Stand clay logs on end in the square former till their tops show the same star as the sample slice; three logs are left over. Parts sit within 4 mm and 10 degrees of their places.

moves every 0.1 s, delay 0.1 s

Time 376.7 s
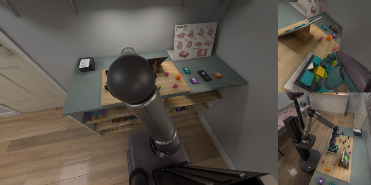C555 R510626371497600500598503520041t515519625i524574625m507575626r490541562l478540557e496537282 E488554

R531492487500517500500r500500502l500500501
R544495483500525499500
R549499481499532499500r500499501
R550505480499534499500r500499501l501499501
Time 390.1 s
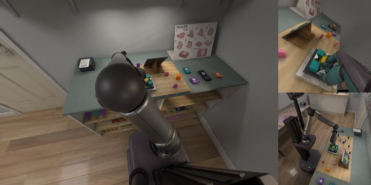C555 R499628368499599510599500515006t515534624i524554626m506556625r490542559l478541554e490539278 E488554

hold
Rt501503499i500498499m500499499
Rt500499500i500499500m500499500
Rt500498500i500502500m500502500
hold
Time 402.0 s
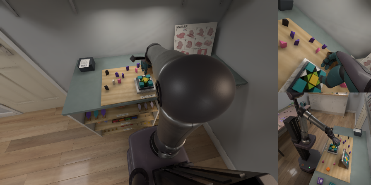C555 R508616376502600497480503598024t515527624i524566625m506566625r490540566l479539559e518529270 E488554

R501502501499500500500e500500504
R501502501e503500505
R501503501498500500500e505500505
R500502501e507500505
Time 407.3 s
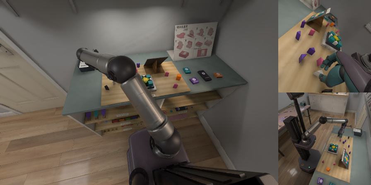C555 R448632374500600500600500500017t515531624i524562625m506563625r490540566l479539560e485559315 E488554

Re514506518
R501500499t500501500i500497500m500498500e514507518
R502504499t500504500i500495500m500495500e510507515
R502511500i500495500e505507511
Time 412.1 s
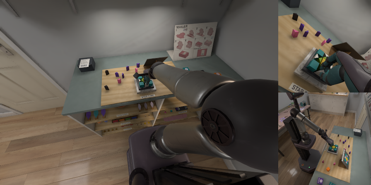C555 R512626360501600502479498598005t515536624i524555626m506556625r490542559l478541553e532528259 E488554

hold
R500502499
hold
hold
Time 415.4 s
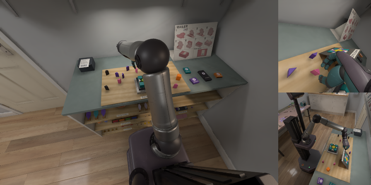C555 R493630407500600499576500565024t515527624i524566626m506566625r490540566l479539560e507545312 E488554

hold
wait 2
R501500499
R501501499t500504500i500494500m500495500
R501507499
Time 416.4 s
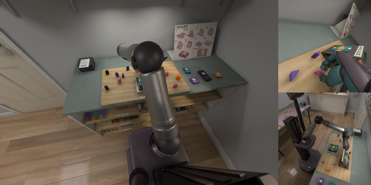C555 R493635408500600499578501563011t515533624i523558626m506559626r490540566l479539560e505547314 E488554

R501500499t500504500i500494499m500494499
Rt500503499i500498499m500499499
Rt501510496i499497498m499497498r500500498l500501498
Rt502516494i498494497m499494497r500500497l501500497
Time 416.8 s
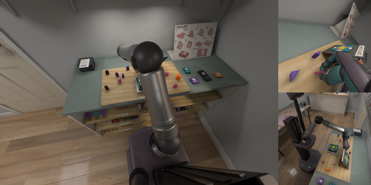C555 R493636408500600500578500563006t515534624i524554625m506556625r490540566l479539560e505547314 E488554

R501498499t502516494i498492497m499493496r500500497l501500497
R501491499t501512496i498493497m500494497r500500497l501500497
R501482499499501500500t500509498i498494498m500495498r500500497
R503467496498505502500r500500497l500500498
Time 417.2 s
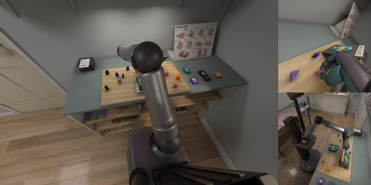C555 R493634408500600500578500563004t515536623i524554625m506555625r490540562l479539556e506546314 E488554

R506455491496510505500i499494498r500500497l500500498
R513452480495516508500t501510497l500500498
R519456469494519511500r500501497l500501498
R524469458494522512500t501511496m500494497
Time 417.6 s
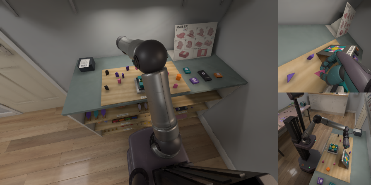C555 R495621404494600497585507553004t515536624i524554625m506556625r490540559l479540553e510542309 E488554

R528482450494522513500t501513495i498493497l500501499
R530492446494521513500t501515495i498492497m500493497r500501499l500501499
R529498447495519511500
R524503456497514508500r500501499l500501499
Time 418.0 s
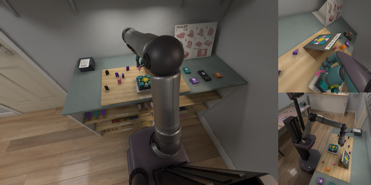C555 R503615389478597494593523530004t515536624i524554625m506556625r490541557l478541551e517535298 E488554

R517506469498509505500m499492496r499501499
R509505482
hold
R502501497
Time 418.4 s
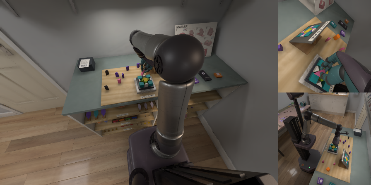C555 R508616379472596494594529520003t515536624i524554625m506556625r490542556l478542551e520532292 E488554

hold
hold
R502502499499502501500
R503505499499503501500
R503507500
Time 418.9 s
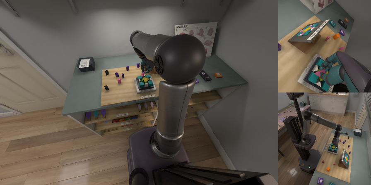C555 R508617379471596494594529518003t515536624i524554625m506556625r490542556l478542551e520533293 E488554

R503507500
R503505500
R504502500500500499500
R500502499501500493500
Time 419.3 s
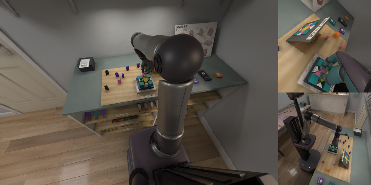C555 R509619379471596494594530517003t515536624i524554625m506556625r490542556l478542551e520533293 E488554

R495503498502500487500
R494503498503500488500
R496501498
hold
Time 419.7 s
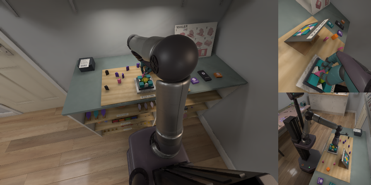C555 R508620379482598496597518517003t515536624i524554625m506556625r490542556l478542551e517534294 E488554

hold
hold
R497506498501500493500
R493512498502500488500
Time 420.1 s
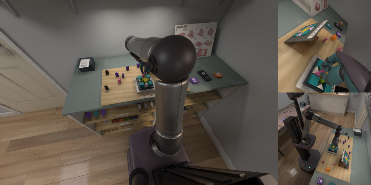C555 R508620379484599497597517517003t515536624i524554625m506556625r490542556l478542551e517534294 E488554

R492516498503500486500
R493515498503500488500
R497511498502500492500
R498506498501500495500
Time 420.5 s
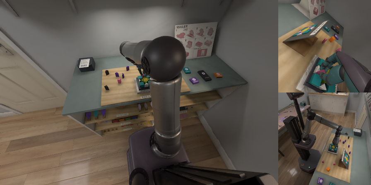C555 R506625378498600499598502518003t515536624i524554625m506556625r490542556l478542551e512536297 E488554

R500503499
hold
hold
hold
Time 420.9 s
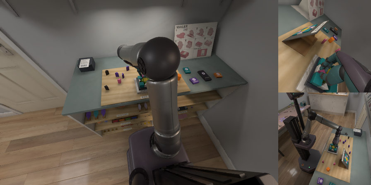C555 R506626378501600500598499518003t515536624i524554625m506556625r490542556l478542551e511536298 E488554

Rt501511496i498493497m500495497r500501500
Rt500504499i499498499m500498499
Rt500499500i500501500m500501500r500499500
Rt500497500i500503500m500503500r500499500
Rt500495500i500505500m500505500
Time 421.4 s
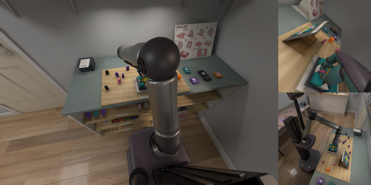C555 R506626378501600500598499518007t515535624i524555625m506557625r490542556l478542551e511536298 E488554

Rt500491500i500513500m500510500r500500503l500498504
Rt500494500i500510500m500508500r500499504l500499503
Rt500497500i500505500m500504500r500499507l501498505
R500499499l501500503
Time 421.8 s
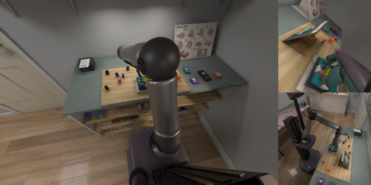C555 R506626378501600500598499518025t515527624i524566625m506566625r490541560l478540554e511536298 E488554

R497495501r500500504l500500503
R490492503l500500502
R475492508500502500500r500500502e492507512
R460494513500503500500l501500501
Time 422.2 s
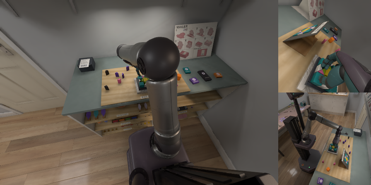C555 R503625379501600500598499517025t515527624i524566625m506566625r490541565l478540558e510537299 E488554

R449497518500504501500l501500501
R444499519500505501500
R443500519500505501500l500499501
R443503519500505501500
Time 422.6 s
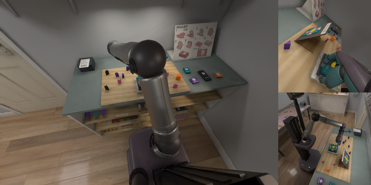C555 R487624385501600500599499513025t515527624i524566625m506566625r490541566l479540559e501544308 E488554

R444509519500505501500
R449515517500504501500
R463519512
R478520507501502501500
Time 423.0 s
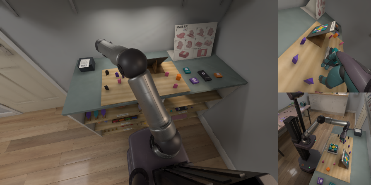C555 R469627391500600499600500507025t515527624i524566625m506566625r490540566l478539559e490556317 E488554

R491514503
hold
R500502500500500500500
hold
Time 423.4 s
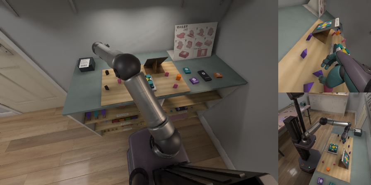C555 R465632392500600500600500506025t515527624i524566625m506566625r490540566l478539559e488559318 E488554

hold
hold
R502506499t500504500i500495500m501496500
R502512500
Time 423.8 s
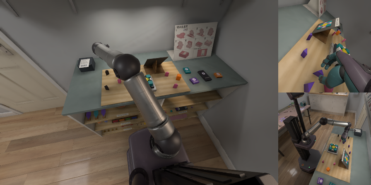C555 R465632392500600500600500506023t515528624i524565625m506565625r490540566l478539559e488559318 E488554

R501512500t500504500i500495500m500496500
Rt500503500i500495500m500495500
R501502499t500503500i500495500
Rt500503500i500495500m500495500
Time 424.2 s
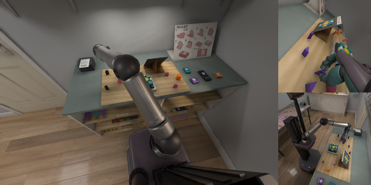C555 R465635392500600500600500506011t515532624i524558626m507559625r490540566l478539559e487560319 E488554

Rt500504500i500495500m500495500
Ri500494500m500495500
Rt500502499i499498499m500499499
R501497499t501509497i498497498m499497498r500500498l501501499
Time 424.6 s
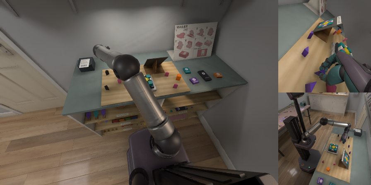C555 R465635392500600500600500506006t515533625i524553626m507556626r490540566l478539559e487560319 E488554

R502489499t502516494i498495497m499494496r500500497l501500497
R503478498500500501500t501511497i499496498m500495498r500500497l501500497
R510462494500499503500i499494498m500495498r500500497l501500497
R520452488500498505500r500500497
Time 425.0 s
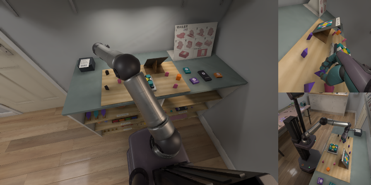C555 R465630392499600500600501506005t515536624i524554625m506556625r490540563l479539556e489558317 E488554

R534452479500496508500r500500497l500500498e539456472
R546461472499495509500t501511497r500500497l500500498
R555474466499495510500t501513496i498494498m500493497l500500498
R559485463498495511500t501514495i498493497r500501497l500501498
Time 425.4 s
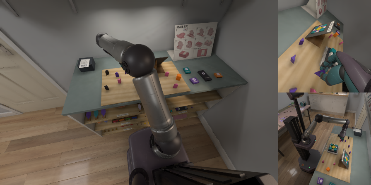C555 R478616384490599499599510511004t515536624i524554625m506556625r490540559l479539553e503543306 E488554

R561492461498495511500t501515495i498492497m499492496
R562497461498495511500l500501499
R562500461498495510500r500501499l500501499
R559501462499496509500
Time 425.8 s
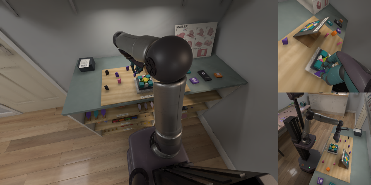C555 R497615372477597496596523516000t515542622i523551624m506552623r490541557l478541552e519532290 E488554

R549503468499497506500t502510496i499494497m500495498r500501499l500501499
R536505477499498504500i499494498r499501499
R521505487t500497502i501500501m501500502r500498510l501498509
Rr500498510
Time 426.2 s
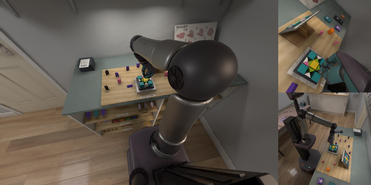C555 R510616363471596494594529519000t515542622i524551625m506551624r490541559l478540553e525529279 E488554

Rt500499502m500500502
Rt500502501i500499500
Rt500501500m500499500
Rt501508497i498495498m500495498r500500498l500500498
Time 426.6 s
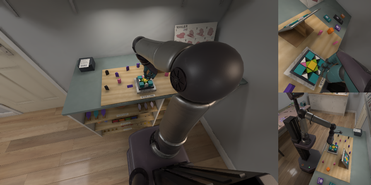C555 R511616363471596494594529519000t515541624i524551626m506551626r490540566l479539560e526529278 E488554

Rt501508497r500500497
Rt500503499i499498499m500498499r500500498l501500498
Rt500497501i501506502r500500499
Rt499481503i501522504m498489484
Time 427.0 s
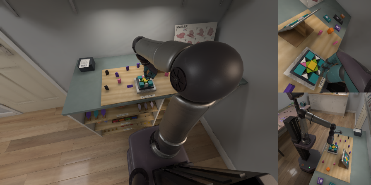C555 R511616363471596494594529519000t515541624i524552626m506550625r490540564l479539558e526529278 E488554

Rt498461502i498539502m499487466r500500501
Rt499456499i494543498m499496457r500500502l500500501
Rt501468497i492531495m501505469l500500502
Rt501481496i494516496m501506486r500500502
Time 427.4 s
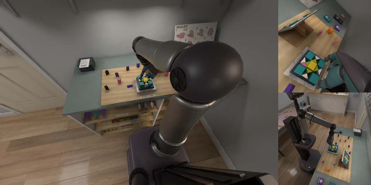C555 R511616363471596494594529519059t515496625i519600626m505541579r490540565l479539559e526529278 E488554

Rm501503496r500500501l500500501
Rt500496499
R500499499
R493497501499500499500
R483495503497499498500i499502499
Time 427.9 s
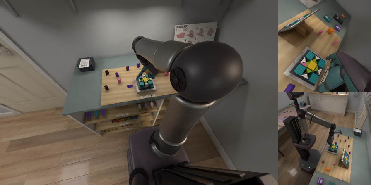C555 R511616363471596494594529519072t515487623i516604624m506544575r490540566l479539560e525529279 E488554

R466495506493497494500
R450496509488496490500
R439500512484495486500
R434504513481494484500
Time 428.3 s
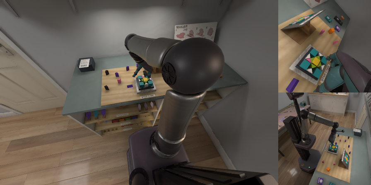C555 R500615365479597485595524519071t515488623i515603625m506544575r490540566l479539560e518532291 E488554

R436514513480494483500
R441526512480494483500
R453541509481494483500
R465551506483494485500
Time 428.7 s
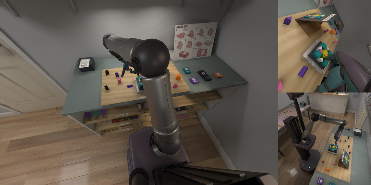C555 R480620369500593463597509522071t515488623i515603625m506544575r490540566l479539560e500547311 E488554

R480548503488496489500
R491538501492497494500
R498523500496499497500
hold
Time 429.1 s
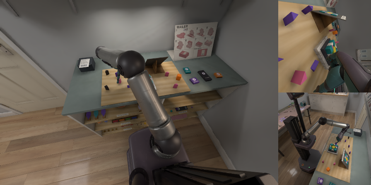C555 R473634369513586450596500526071t515488623i515603625m506544575r490540566l479539560e491558319 E488554

hold
hold
hold
R502501500500501500500
R503504500500502500500
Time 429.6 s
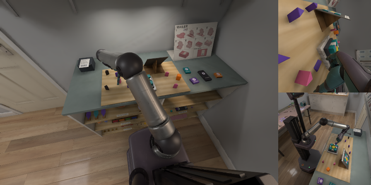C555 R473636369514585449596500526071t515488623i515603625m506544575r490540566l479539560e490559320 E488554

R504508499
R503512497
R502513496
R502513495
